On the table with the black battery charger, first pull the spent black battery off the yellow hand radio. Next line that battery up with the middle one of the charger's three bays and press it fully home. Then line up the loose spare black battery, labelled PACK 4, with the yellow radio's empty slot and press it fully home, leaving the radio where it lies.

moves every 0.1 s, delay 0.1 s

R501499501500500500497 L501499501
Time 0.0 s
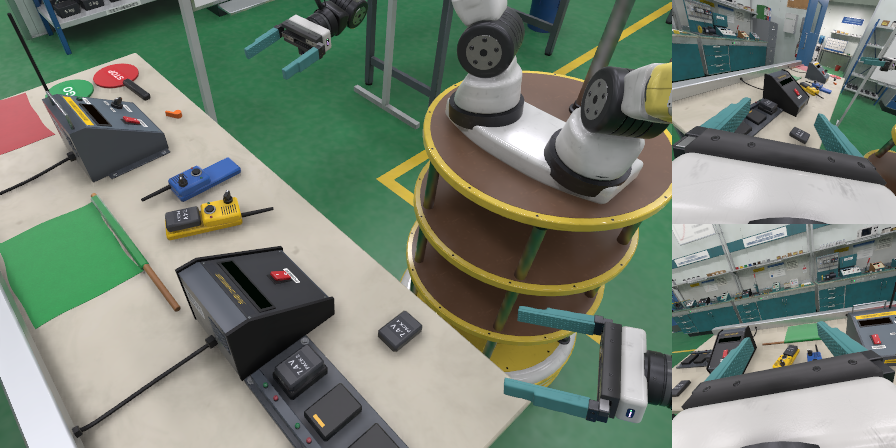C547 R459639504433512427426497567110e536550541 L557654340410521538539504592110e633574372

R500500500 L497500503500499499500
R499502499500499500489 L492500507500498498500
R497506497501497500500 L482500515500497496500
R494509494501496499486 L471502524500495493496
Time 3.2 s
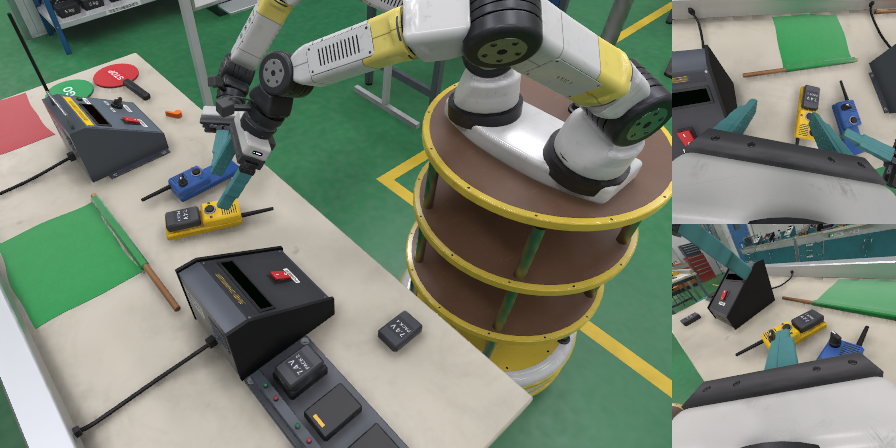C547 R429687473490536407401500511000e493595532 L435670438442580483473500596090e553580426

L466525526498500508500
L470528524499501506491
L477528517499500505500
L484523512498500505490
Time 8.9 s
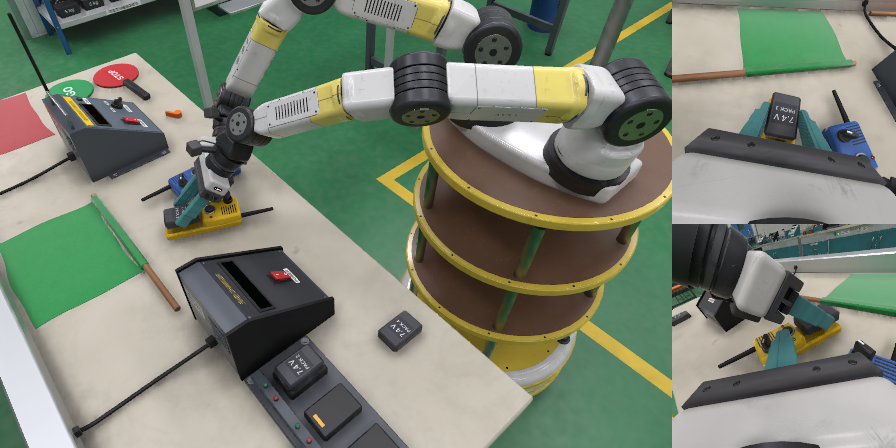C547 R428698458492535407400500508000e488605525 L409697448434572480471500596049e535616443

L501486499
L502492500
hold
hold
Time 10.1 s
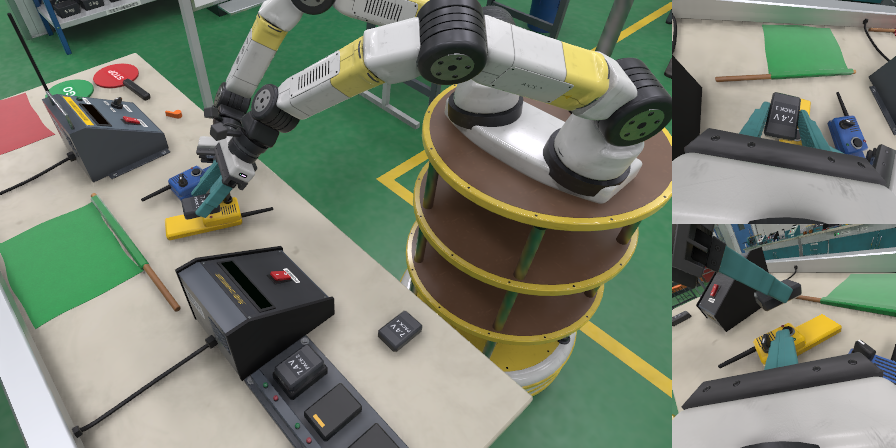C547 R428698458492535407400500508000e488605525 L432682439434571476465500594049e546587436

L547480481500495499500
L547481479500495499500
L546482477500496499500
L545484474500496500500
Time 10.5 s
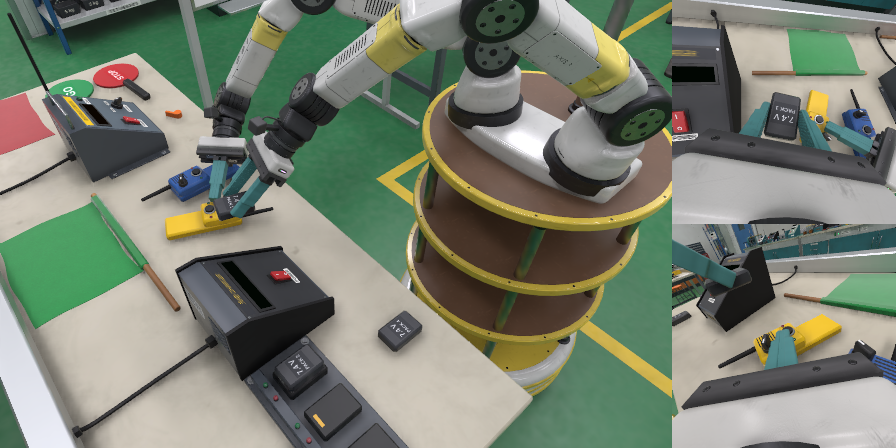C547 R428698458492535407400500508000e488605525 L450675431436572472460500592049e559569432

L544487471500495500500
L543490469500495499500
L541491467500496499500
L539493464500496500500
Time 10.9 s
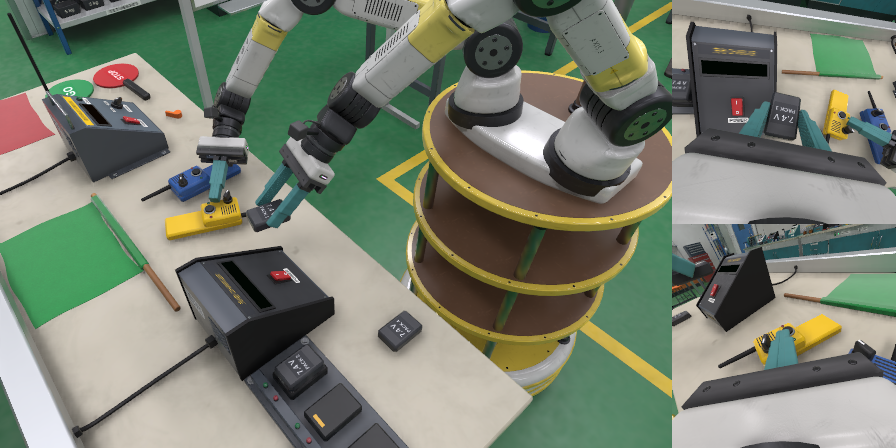C547 R428698458492535407400500508000e488605525 L468670417438572468454500589049e571559426

L538496462500496500500
L536499461500496500500
L534501459500496500500
L532504457500496500500
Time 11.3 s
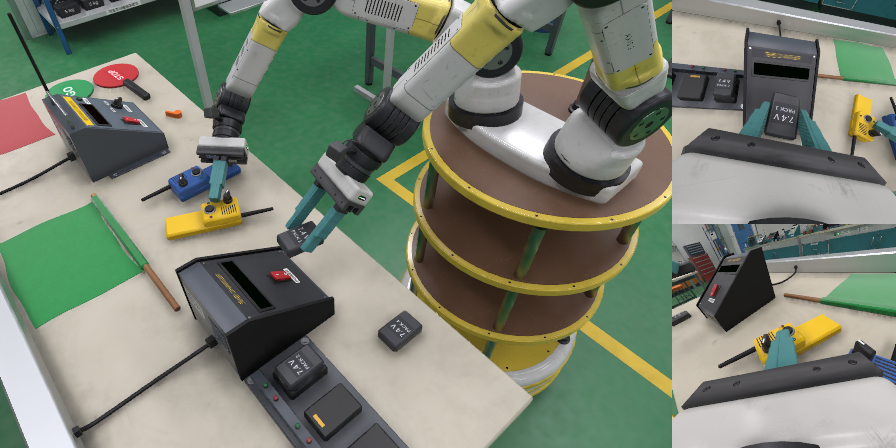C547 R428698458492535407400500508000e488605525 L484670399440572465449500586049e582554418

L530507456500496500500
L527510456500496500500
L524512455499495500500
L521515455499495500500
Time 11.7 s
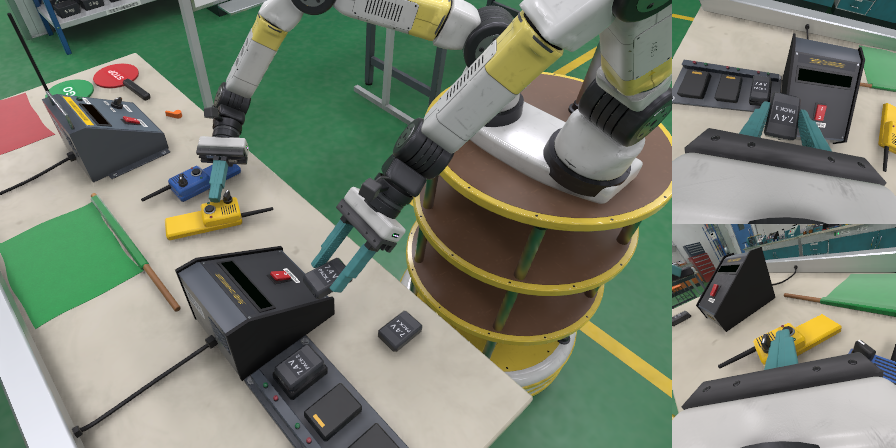C547 R428698458492535407400500508000e488605525 L496675377443572460442500582049e588556407

L518518454500496500500
L515520455500496500500
L513521457500496500500
L510519463500497500500
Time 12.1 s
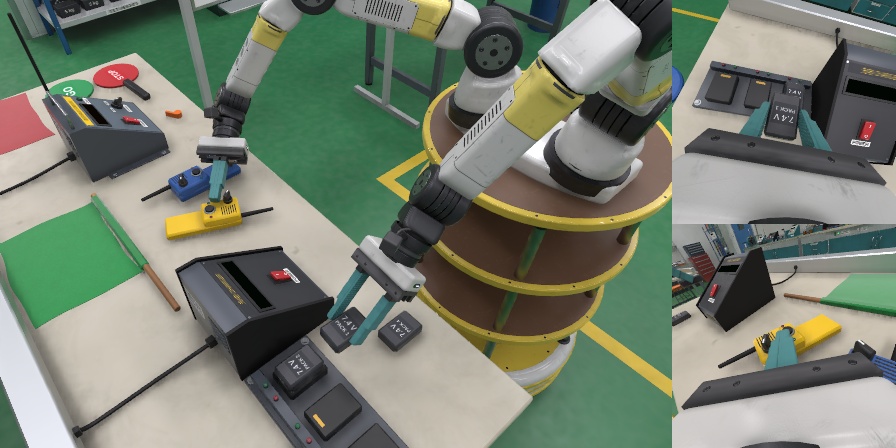C547 R428698458492535407400500508000e488605525 L502685357446572457438500578049e590563395

L508515470500498501500
L505510480499498501500
L503506488
hold
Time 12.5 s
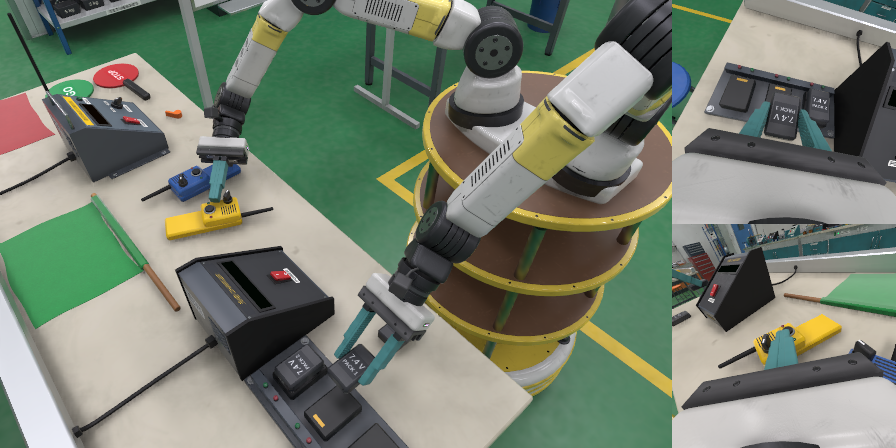C547 R428698458492535407400500508000e488605525 L503689349447572455436500577049e591569389

L502500499
hold
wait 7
L500499501
hold
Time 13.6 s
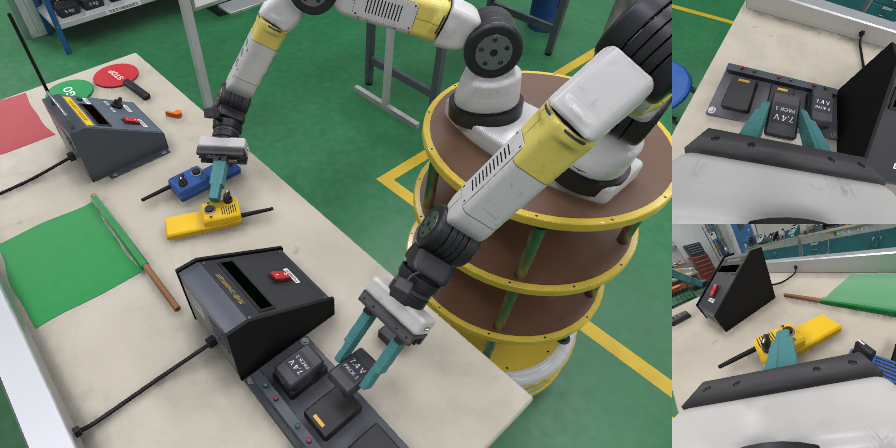C547 R428698458492535407400500508000e488605525 L503689349447572455436500577049e591569388

L501499500
hold
hold
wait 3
L497501495
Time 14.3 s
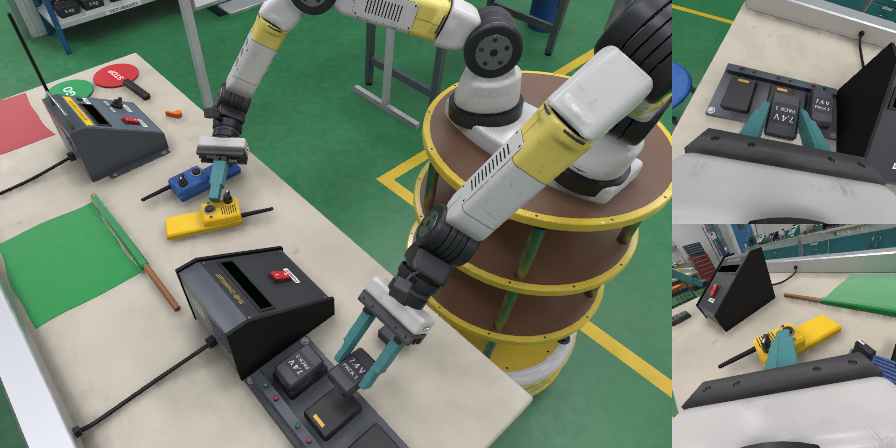C547 R428698458492535407400500508000e488605525 L503689349447572455436500577049e591569389

L492502489
L486504482
L482506478e482514499
L487510483e484516498
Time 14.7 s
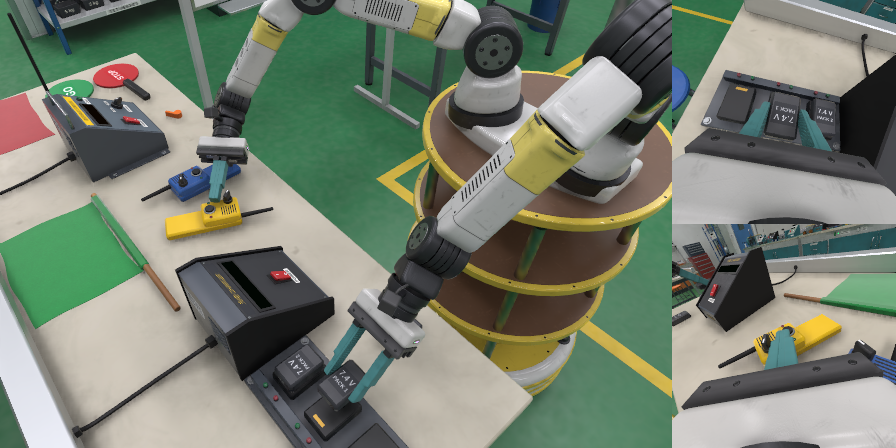C547 R428698458492535407400500509000e488605525 L497692341447572455436500577049e586573388

L493513491500500500500e490516493
L499513496
L501512499
L501510500
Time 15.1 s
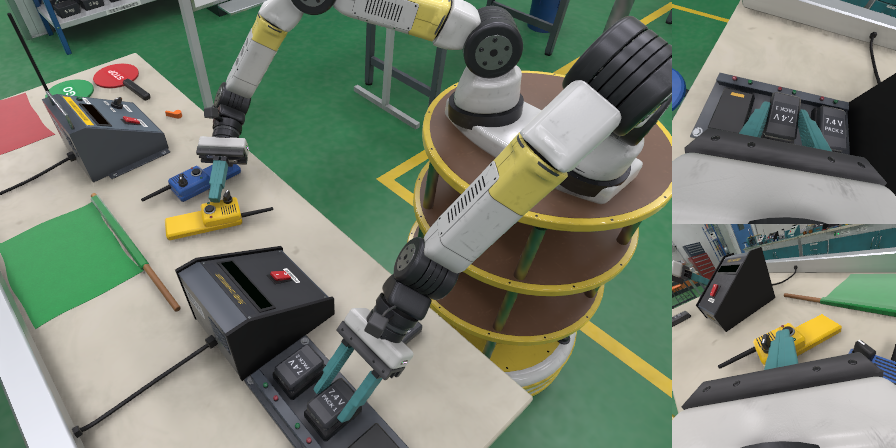C547 R428698458492535407400500508000e488605525 L495698339447572455436500577049e583579385

L501509500
L502507500
L502510500
hold
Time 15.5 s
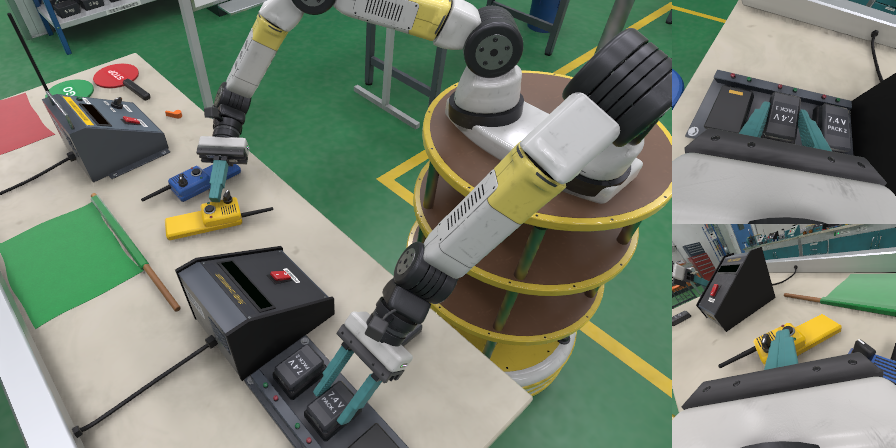C547 R428698458492535407400500508000e488605525 L495699339446571455436500577049e584581383

hold
L502505500
L502501501501500499519
L502500501
hold
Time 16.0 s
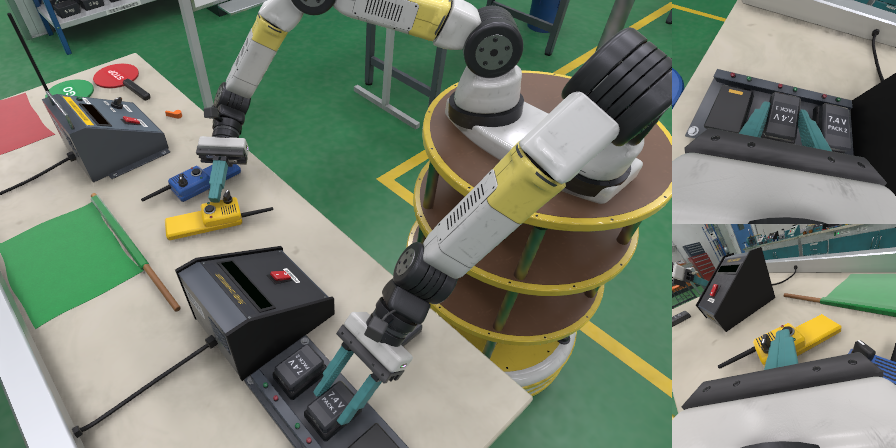C547 R428698458492535407400500508000e488605525 L495699339447572455436500577049e583580384

hold
L501499500
hold
hold
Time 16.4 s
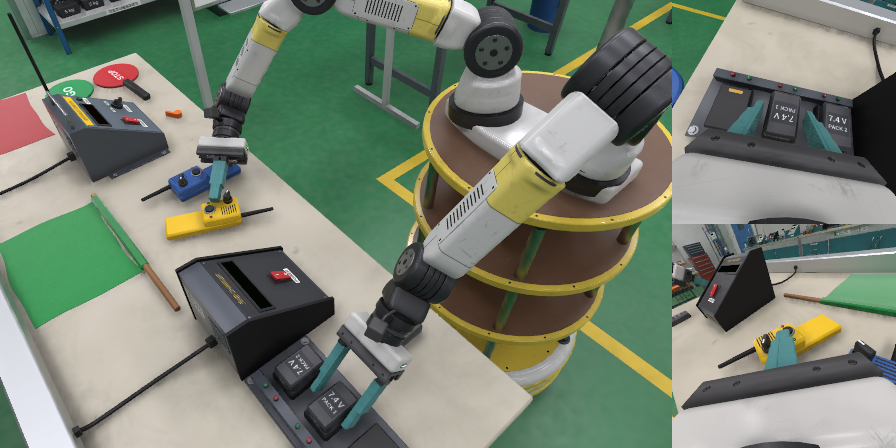C547 R428698458492535407400500508000e488605525 L495699339447572456436500577068e583580384

hold
L503493501
L506485504
L512477512
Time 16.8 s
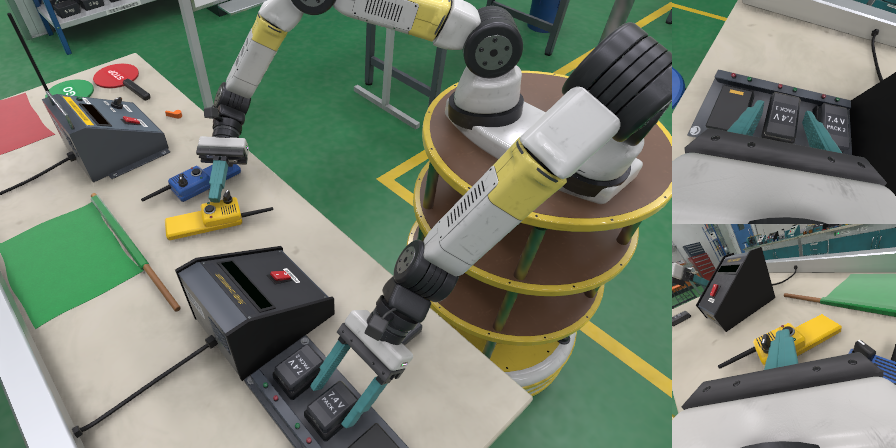C547 R428698458492535407400500508000e488605525 L496695340447572456436500577068e584577385

L518475520500501500504
L524485530500502500500
L530499538500502500507
L532505541500502500500e513491501
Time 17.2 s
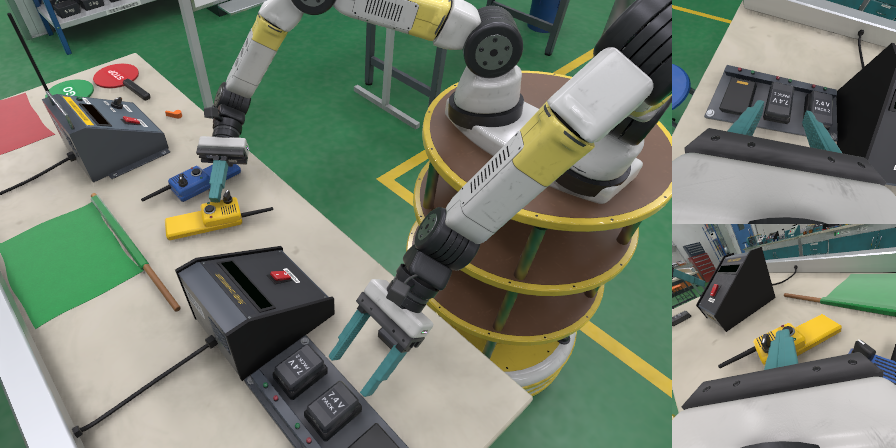C547 R428698458492535407400500508000e488605525 L506690352446572456438500578068e593568388

L531505541501502500509
L531505540501503500500
L531505539
L526504534500502500500
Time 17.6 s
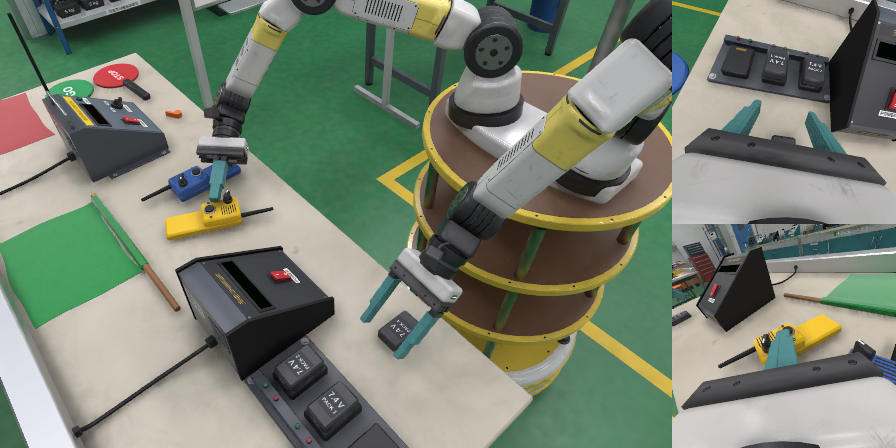C547 R428698458492535407400500508000e488605525 L521692372444572459441500580077e598565388

L521504528500502499503
L515503519
L509501511500501500500
L505500505
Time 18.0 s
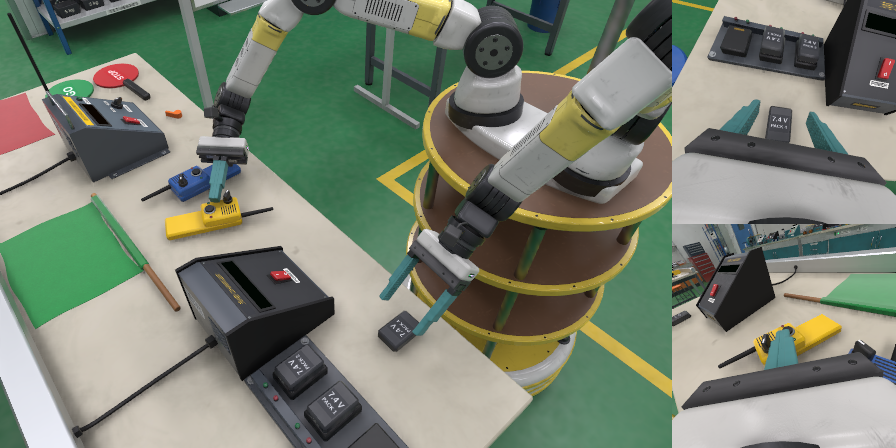C547 R428698458492535407400500508000e488605525 L527693379444572460442500582080e598565388

hold
hold
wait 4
L500506499500498500497
L500512498500497500492
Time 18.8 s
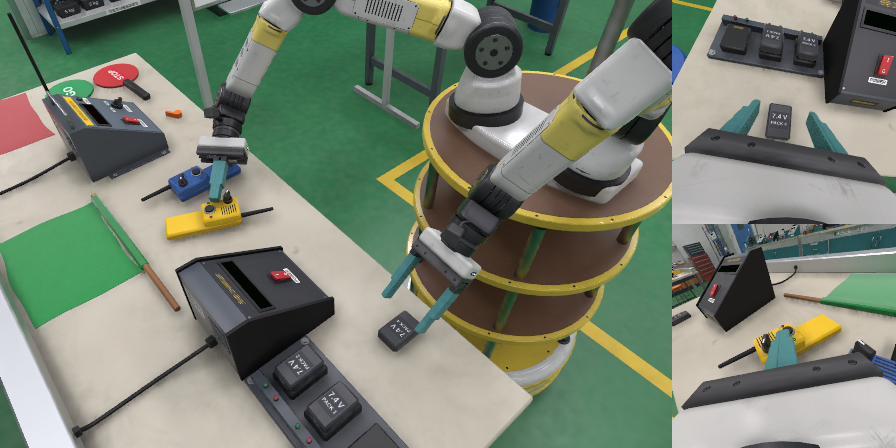C547 R428698458492535407400500508000e488605525 L527695379444573459441500581080e597566388

L499517497500496500500
L499520497500495500500
L500520498
L501517499
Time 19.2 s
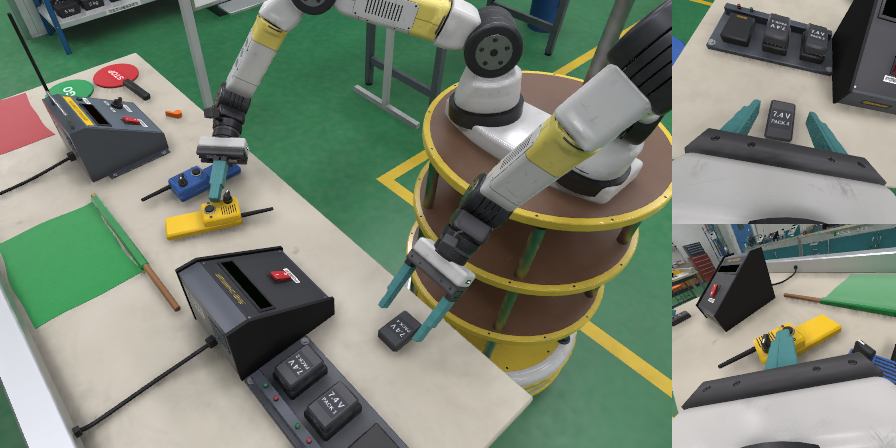C547 R428698458492535407400500508000e488605525 L526702378447573457437500578072e591574383

L501513500e491514494
L501509500e493510497
L501505501
hold
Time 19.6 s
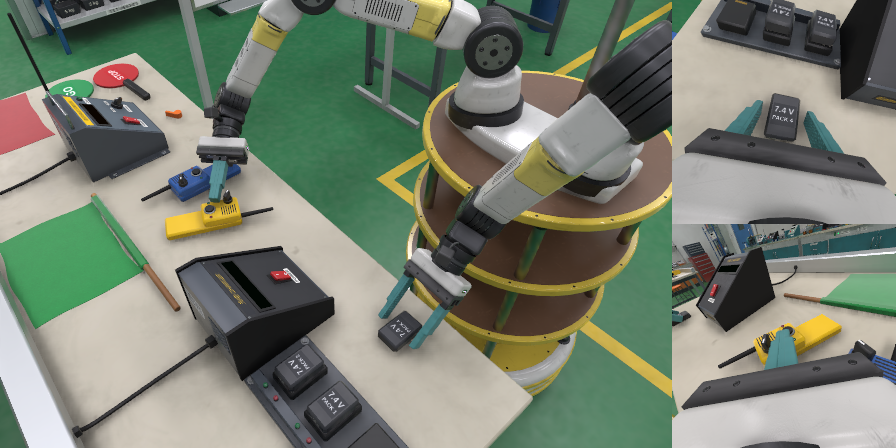C547 R428698458492535407400500508000e488605525 L526707378447573456437500578072e589579381

L501499500
L501499500500500500460
L501499500500500500460
L501500500500500501460
hold
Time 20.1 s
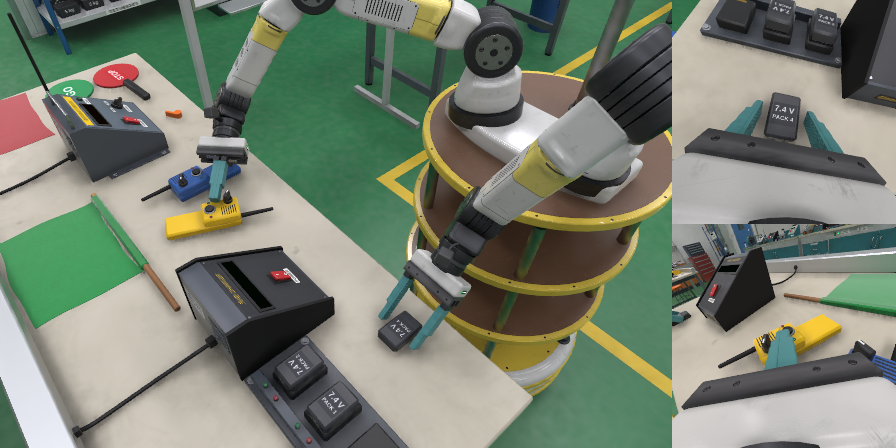C547 R428698458492535407400500508000e488605525 L526708378447572456437500578069e589579381

L501499500500500500500
L501499500500500500460
L501499500500500500490
L502499500500500500490
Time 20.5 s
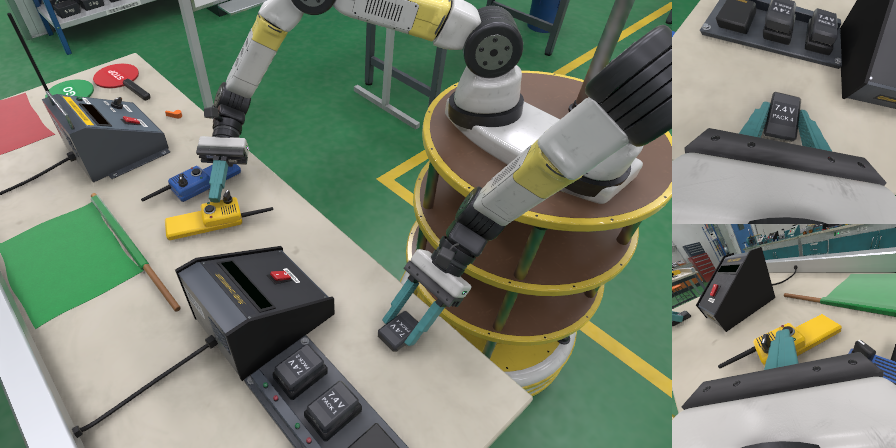C547 R428698458492535407400500508000e488605525 L526708378447573456437500578049e589579381

L501499500500500500490
hold
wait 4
L500492501
L498483502
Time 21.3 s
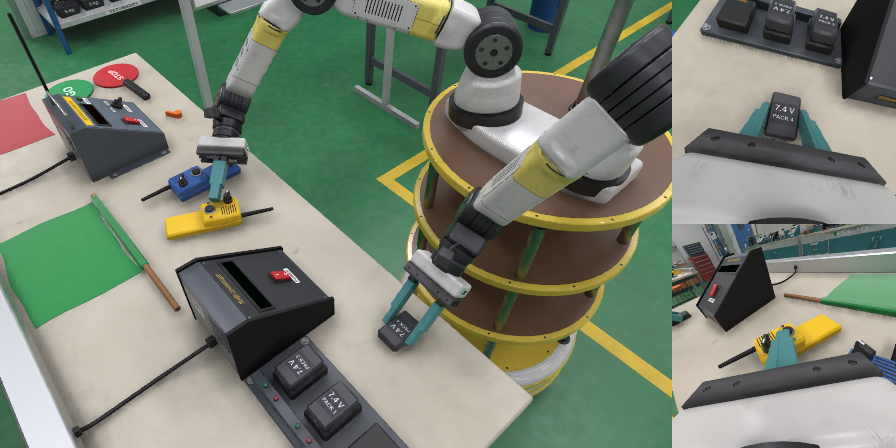C547 R428698458492535407400500508000e488605525 L526707378447573457437500577049e589577382

L494470505
L489459509
L482456514500502500500
L476458518500503500500
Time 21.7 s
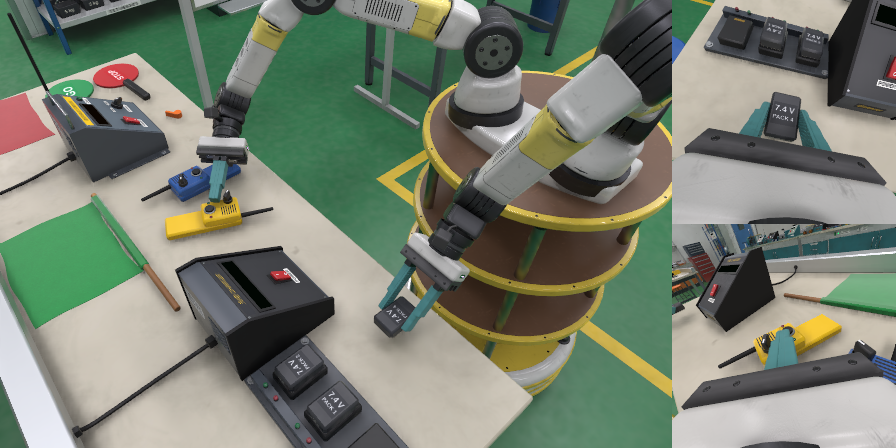C547 R428698458492535407400500508000e488605525 L522693381447573457437500578049e593563393

L471462522500504500500
L467467526500504500500
L463474528500504500500
L461481530500504501500
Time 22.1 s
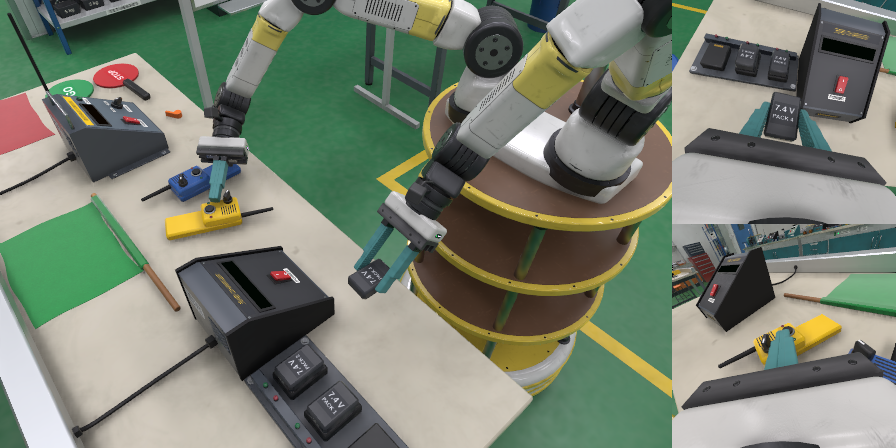C547 R428698458492535407400500508000e488605525 L508677392444573460442500581049e592554407

L460487531500505501500
L459492532500505501500
L458496533500505500500
L458498532500505500500
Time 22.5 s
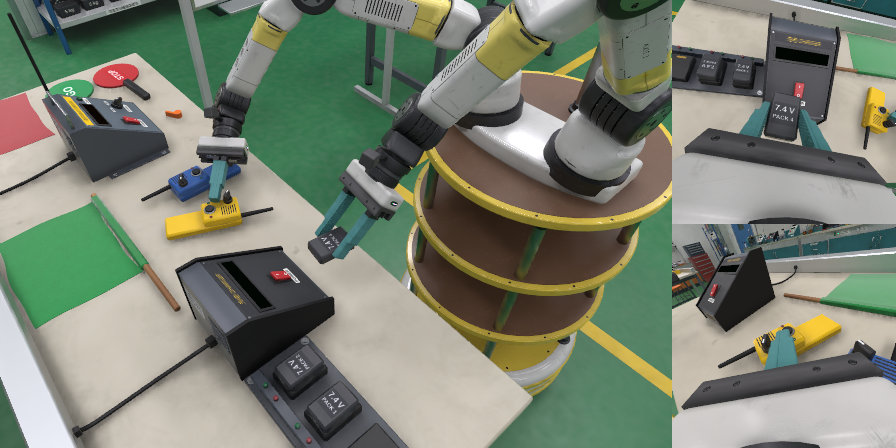C547 R428698458492535407400500509000e488605525 L489673406441573464448500585049e581556414

L458500531500504501500
L458502530500504501500
L457504529500505501500
L456505527500505501500
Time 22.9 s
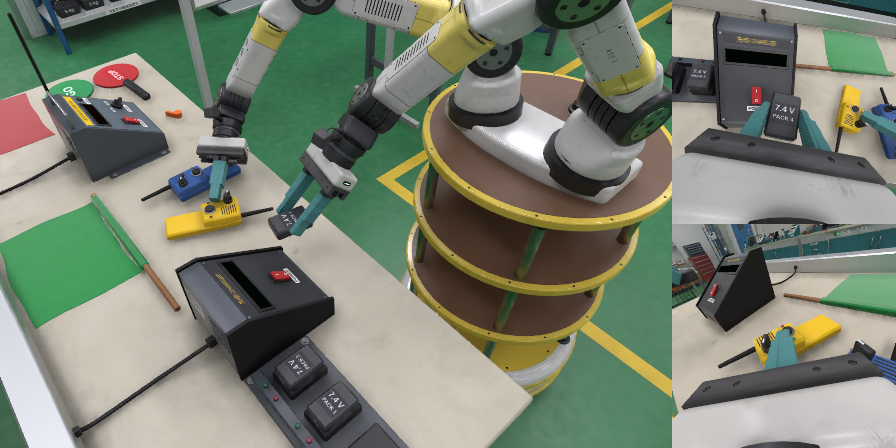C547 R428698458492535407400500509000e488605525 L469674420439573468453500589049e568564420

L455507526500504501500
L455509524500504501500
L455512522500505501500
L455513520500505501500
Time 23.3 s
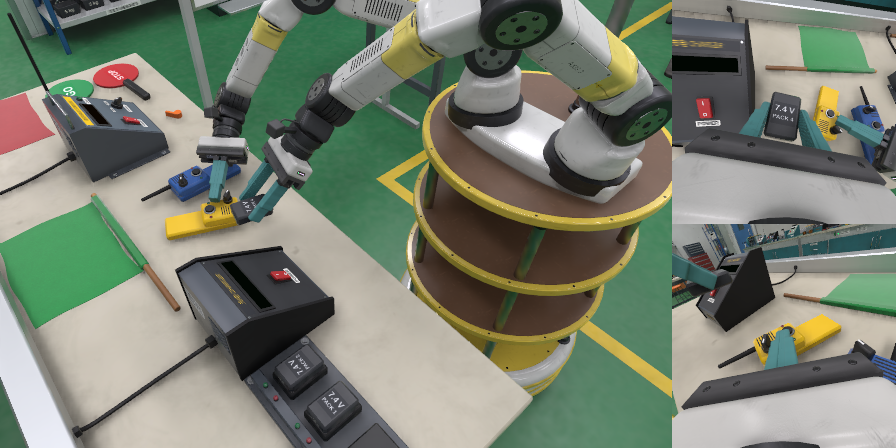C547 R428698458492535407400500509000e488605525 L446679433437573473460500592049e555576426

L454514519500504501500
L454515518500504501500
L455516517500504501500
L456515517500504501500
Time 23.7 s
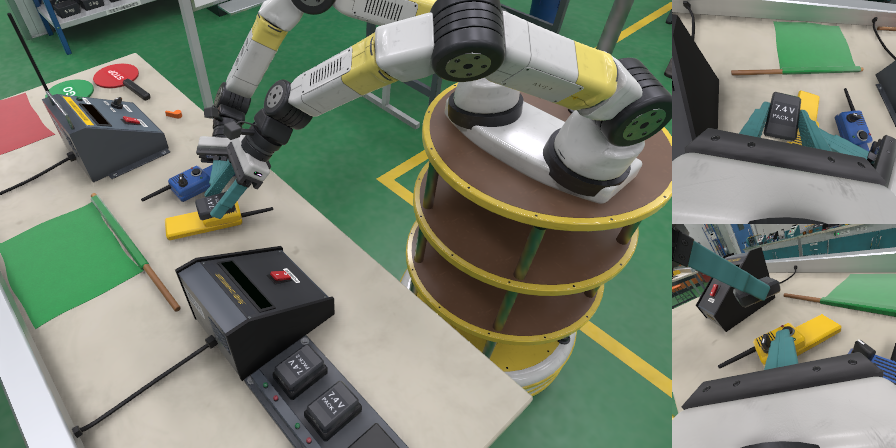C547 R428698458492535407400500509000e489605525 L425686442436573477466500594049e543595433

L461513514500504501500
L469511512499503502500
L479507507499502502500
L488503504
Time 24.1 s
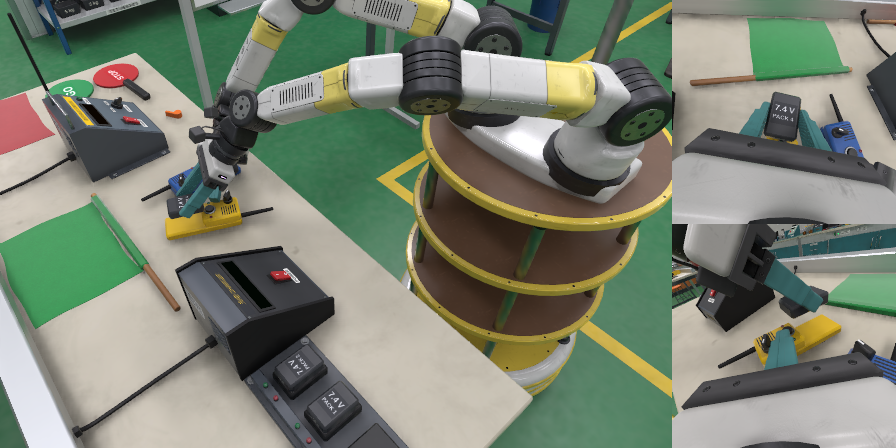C547 R428698458492535407400500509000e489605525 L411692448435573479470500595049e536613440

L496500500
hold
hold
hold
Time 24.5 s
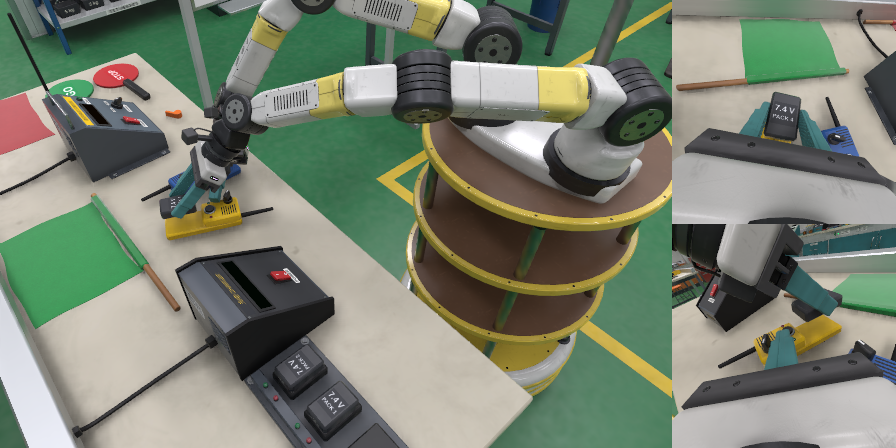C547 R428698458492535407400500508000e489605525 L409692448434572479471500596049e536615441

hold
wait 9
L503505500
L503512500
L503516500
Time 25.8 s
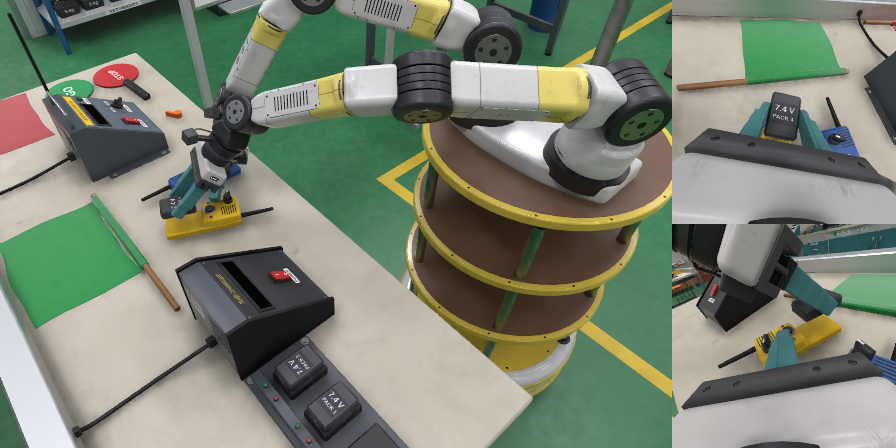C547 R428698458492535407400500508000e489605525 L409694448434572479471500596049e535617441

L502516500
L502515500500501500500
L502511500
L503508500
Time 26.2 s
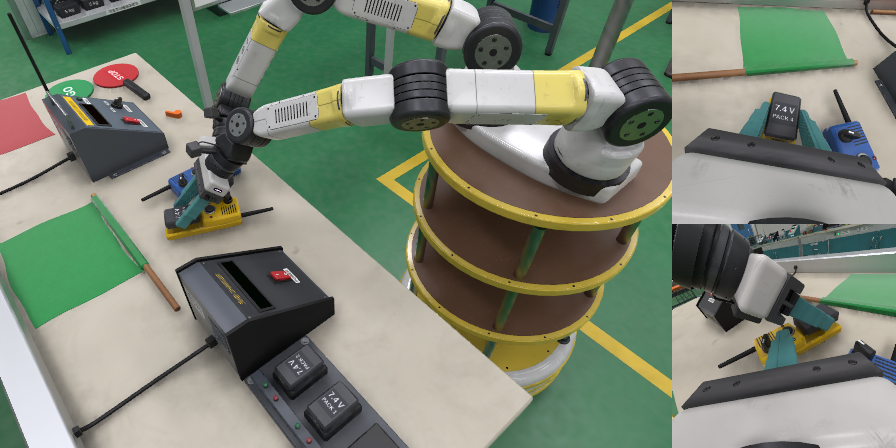C547 R428698458492535407400500508000e489605525 L409702448434572480471500596049e535621442

L503508500
L503510500
L503512500
L503512500
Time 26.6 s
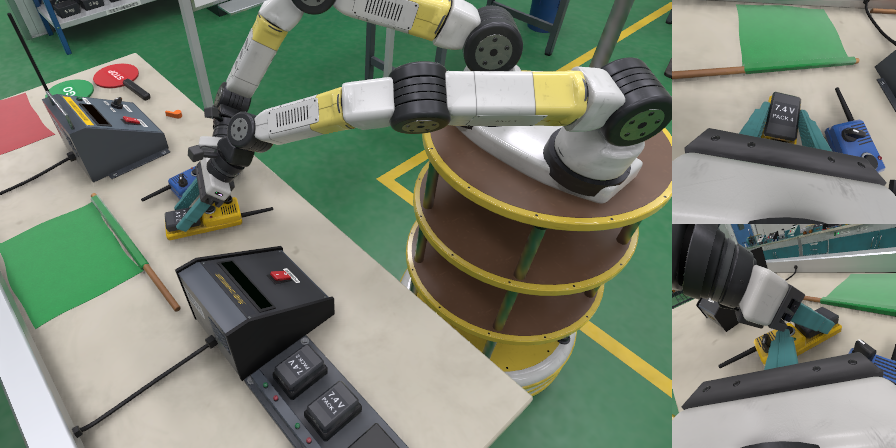C547 R428698458492535407400500508000e488605525 L409703448433572480471500596049e535622442

L503512500
hold
R502503501
L503511500
L503506500
L503501500500500499519
L503500500
